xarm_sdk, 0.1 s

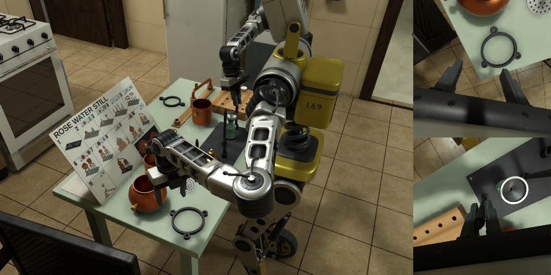R 251 -171 145, -25 8 -97, 32 95 0, 11. L 263 408 149, 0 0 -100, -62 -78 0, 66. Base. Camera -114 1033 945, 30 -72 -62, -92 -39 0
right.set_servo_cartesian([251.3, -170.6, 145.4, -179.8, -14.9, 161.4])
right.set_gripper_position(88)
left.set_servo_cartesian([262.8, 408.4, 149.4, -179.9, -0.2, -38.6])
left.set_gripper_position(507)
base.move(0.0, 0.0, 0.0)

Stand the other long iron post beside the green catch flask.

right.set_servo_cartesian([251.3, -170.5, 139.9, -179.8, -15.0, 161.3])
right.set_gripper_position(3)
base.move(-0.1, 0.0, 0.0)
